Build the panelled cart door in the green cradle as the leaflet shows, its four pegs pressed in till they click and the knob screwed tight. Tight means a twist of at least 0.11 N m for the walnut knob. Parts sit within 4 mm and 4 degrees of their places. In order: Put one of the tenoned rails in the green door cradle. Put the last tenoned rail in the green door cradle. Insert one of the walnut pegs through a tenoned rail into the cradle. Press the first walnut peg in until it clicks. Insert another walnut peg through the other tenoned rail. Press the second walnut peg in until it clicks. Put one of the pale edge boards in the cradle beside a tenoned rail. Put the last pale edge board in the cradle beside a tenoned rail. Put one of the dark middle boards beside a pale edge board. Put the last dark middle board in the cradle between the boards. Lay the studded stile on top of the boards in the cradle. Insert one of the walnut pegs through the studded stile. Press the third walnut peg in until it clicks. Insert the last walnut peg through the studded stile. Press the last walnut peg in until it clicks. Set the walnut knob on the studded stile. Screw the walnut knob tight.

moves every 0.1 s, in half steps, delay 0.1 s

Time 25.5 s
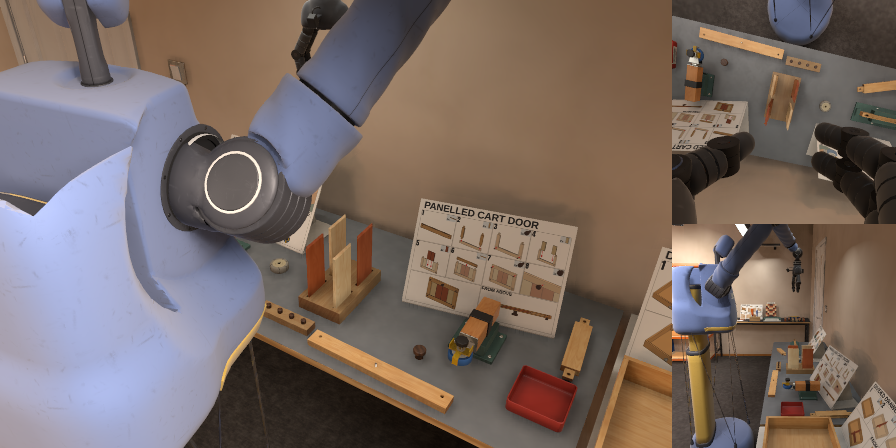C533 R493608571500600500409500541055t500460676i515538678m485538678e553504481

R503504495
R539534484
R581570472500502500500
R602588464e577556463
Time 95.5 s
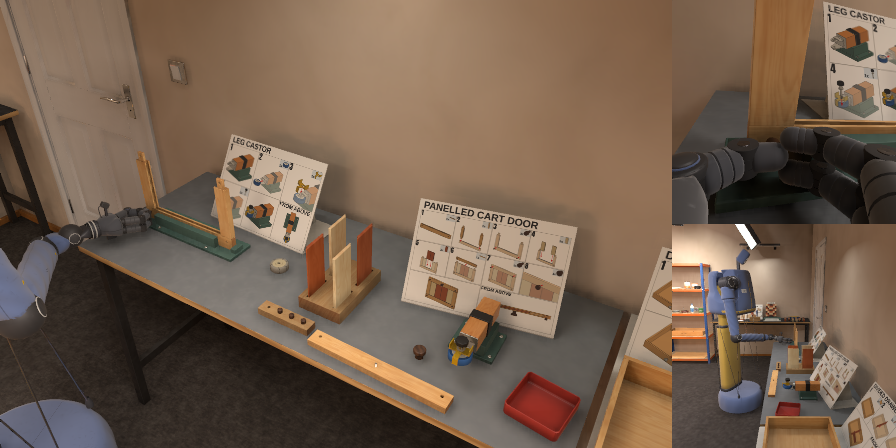C533 R333765675575510565566493425000t500492656i515505659m485505659e299739517

R506498513m500491495
R508496512t500508496i500492496m500492496
R510496514i500493496m500493497
R513498515t500507497i500494497m500494497
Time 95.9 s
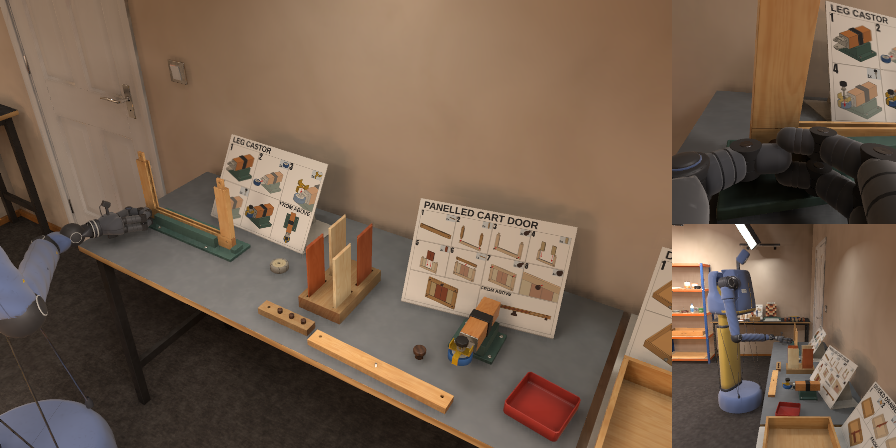C533 R333765677575510565566493425000t500494655i515503658m485503658e299739519

R510498514t500506497i500495497m500495497
R513498515t500506497i500494496m500494496
Rt500507497i500493496m500493496
Rt500507497
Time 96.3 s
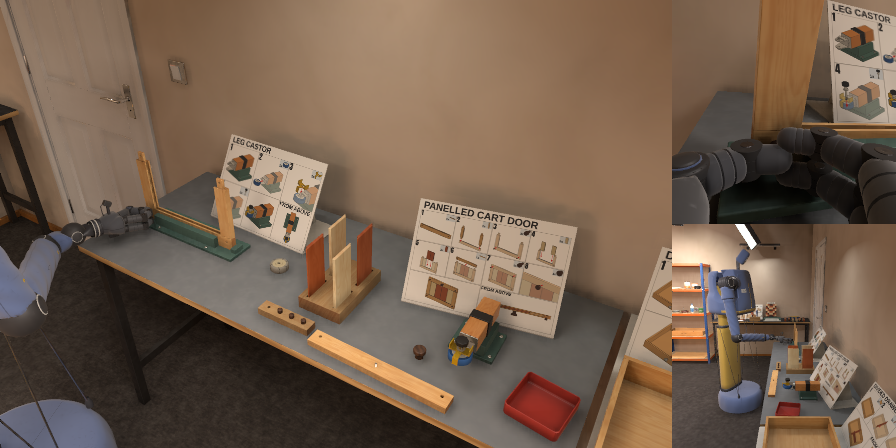C533 R334765677575510566566494426000t500495653i515504657m485504657e299739520

R514496513t500508497i500492496m500492496
hold
R511496509m500492497
R499498490t500502500i500498499m500498499e502500493
R489496464498500499500t500491504i500509502m500509502e501502466
R507490438489490497500t500484505i500511501m500511501e509502410
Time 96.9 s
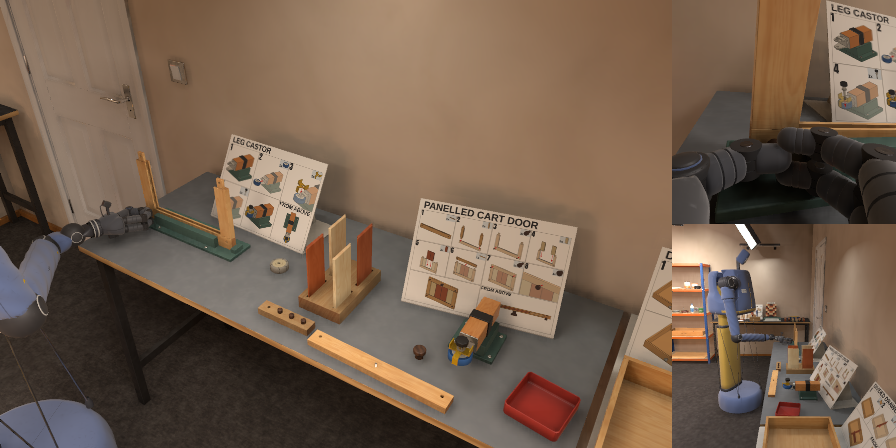C533 R334765676575510566566493425000t500494655i515504658m485504658e300739519

R533484420480480495500t500484504i500512501m500512501e518498361
R556480415475474493500t500490502i500511502m500511502e544484352
R567478422474472491500
R573480430474472491500
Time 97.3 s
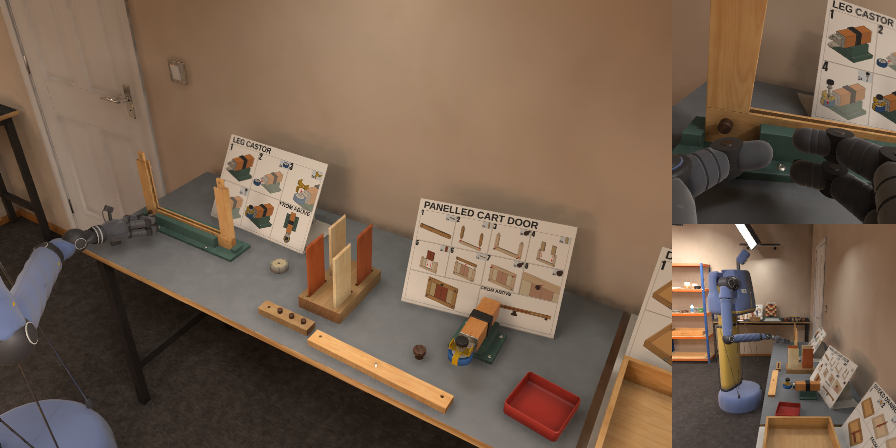C533 R341762660566519573575480437017t500478659i515518660m485518660e304738495

R574482434473472493500i500502500e633434392
R572484433473472493500e636420395
R571484431473470493500e635408398
R573486429471470494500e631398401
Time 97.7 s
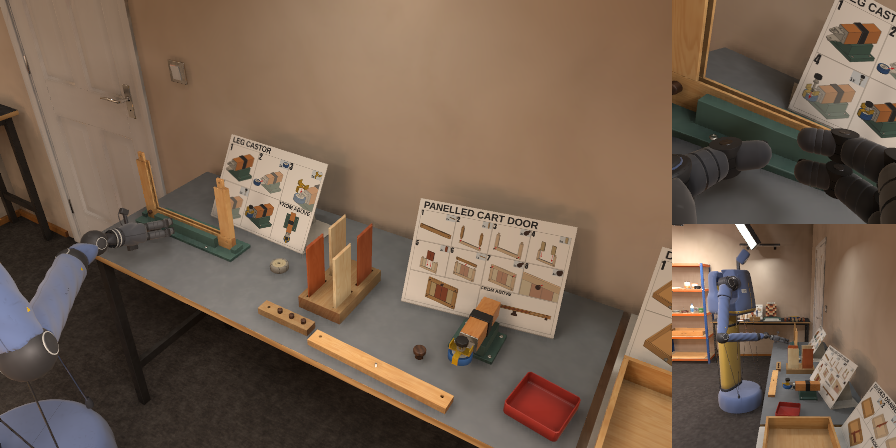C533 R359758644550532580585464461020t500478659i515521660m485520660e336721467

R575486428471470494500e625386409
R580490424469468493500e623372414
R587492420467466493500e616362420
R592494415465464494500e608358429
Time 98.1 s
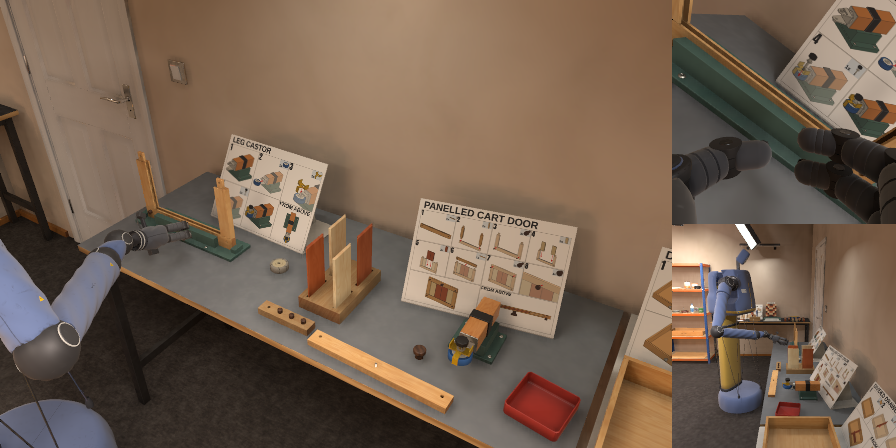C533 R373757630537546581588454485020t500478659i515521660m485520660e354704453

R596494409462462492500e598358442
R598496407460460493500e583366457
R600494406461460495500e571380471
R600494408461462495500e561396486
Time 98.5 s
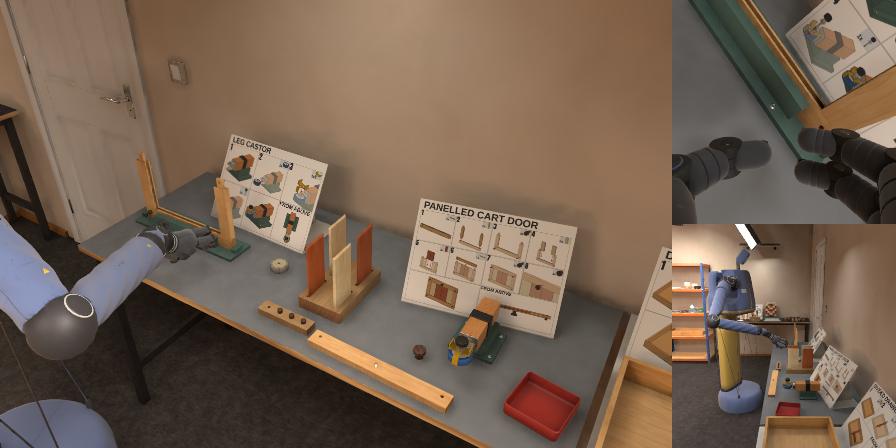C533 R393757611520564574584449521020t500478659i515521660m485520660e373677441

R598494409458462493500e554410501
R599494410458462493500e551422512
R599496410460462493500e549434523
R599496410460464493500e544444531
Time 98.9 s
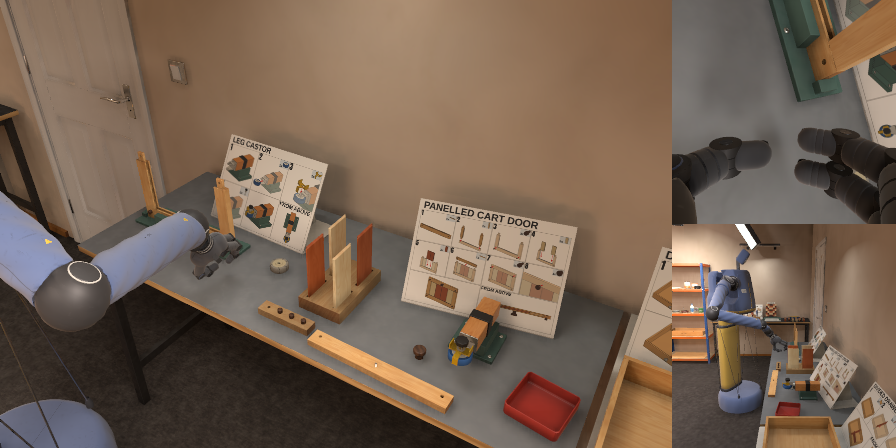C533 R417757589506583556568456559020t500478659i515521660m485520660e386654440

R599494410458464492500e545450541
R597496411458464492500e546456551
R597498413460464491500e544462556
R595498414460464491500
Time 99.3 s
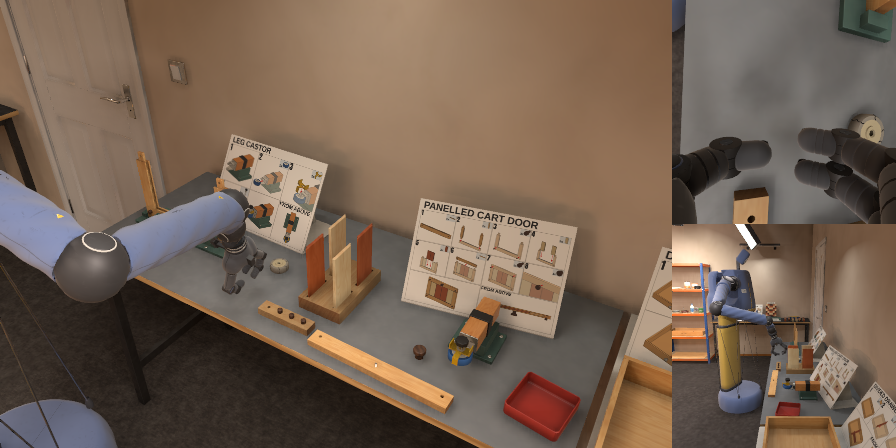C533 R435757572501594535550470581020t500478659i515521660m485520660e392647445

R594500414458464492500
R580512426464470492500
R561530445473476493500
R534528467482486497500
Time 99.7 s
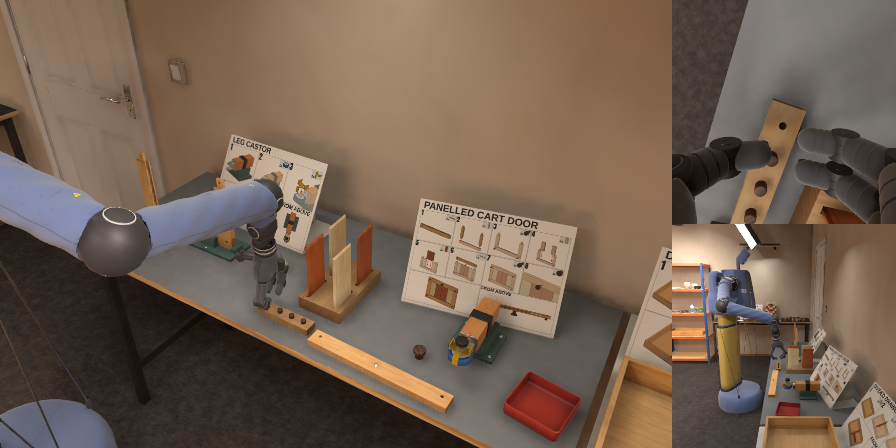C533 R453760554500599511527489596020t500478659i515521660m485520660e399641456

R511512488
R499500498495500497500
hold
hold
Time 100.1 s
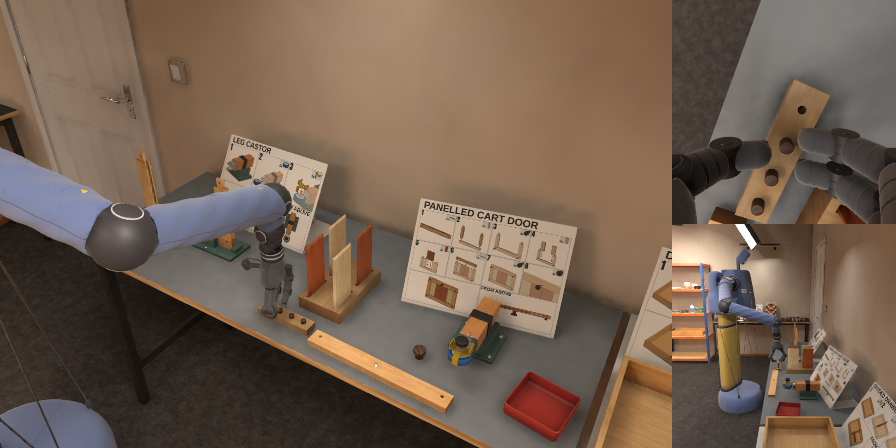C533 R456763551501600506523494597020t500478659i515521660m485520660e401641460

R501500502
R502504501
R502506501
R502506499
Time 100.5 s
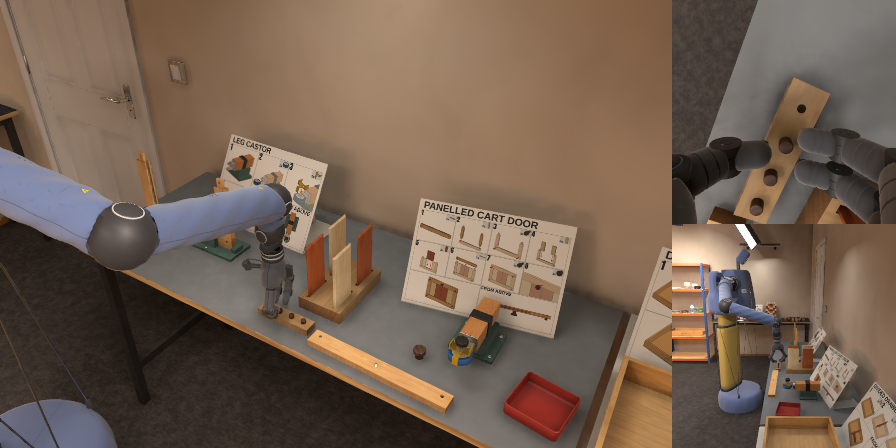C533 R457764551501600505523495597020t500478659i515521660m485520660e401642461

R502504499499498498500
R500506500
R498506501
R498506499
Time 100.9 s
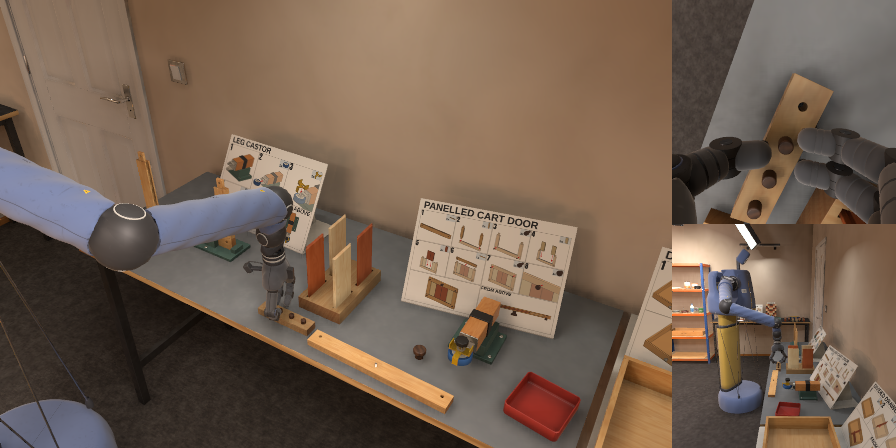C533 R458766551502600505522495597020t500478659i515521660m485520660e401643462

R498506499
R496506501
R496504501
R498504501
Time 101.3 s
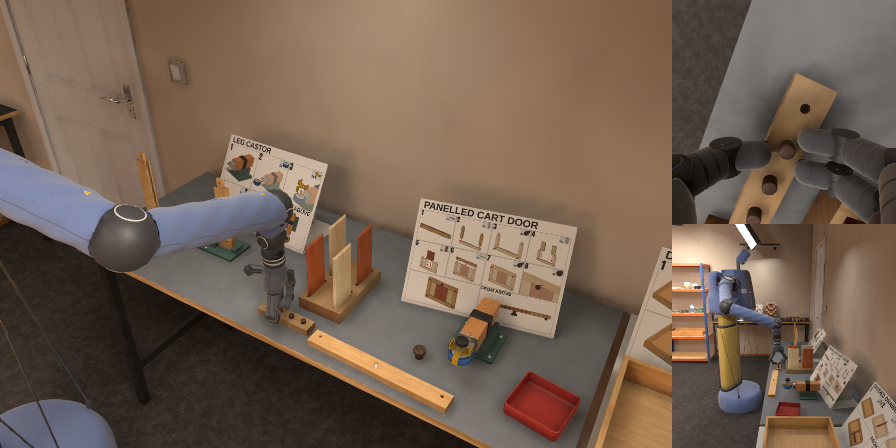C533 R458768551502600505522495597020t500478659i515521660m485520660e401644462

R498504501e502502508
R498496501e502502506
Re499506504
hold
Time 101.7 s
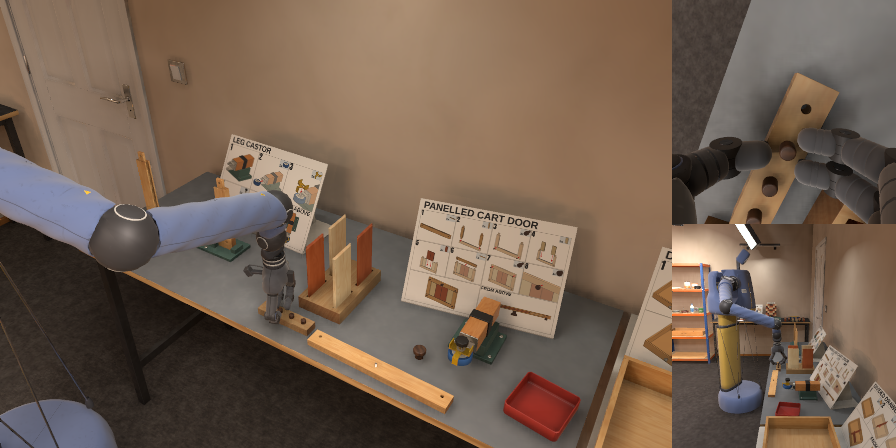C533 R458768551502600505522495597020t500478659i515521660m485520660e401644463

R496496501
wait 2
Rt500505500i500496500m500496500
R498498501501502502500i500495500m500495500
Rt500505500i500495500m500495500
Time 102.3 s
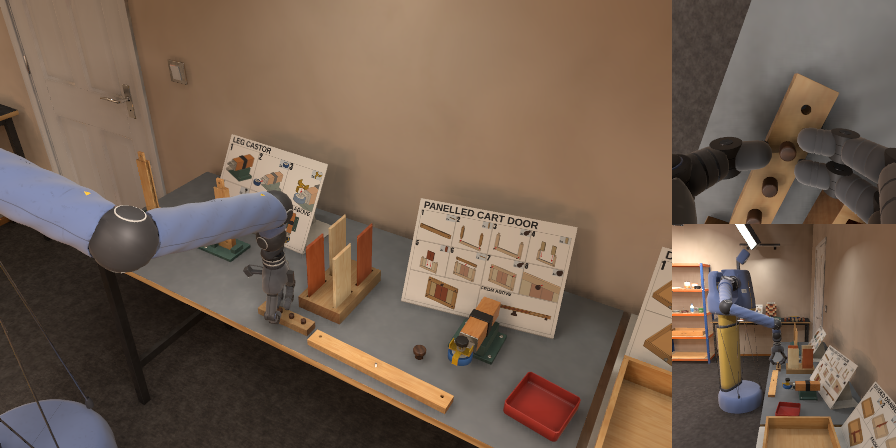C533 R458768551502600505522495597019t500479659i515520660m485520660e401644462

R497498503t500504500i500495500m500495500
Ri500495500m500495500
R496498501t500503500i500495500m500495500
Rt500503500i500495500m500495500
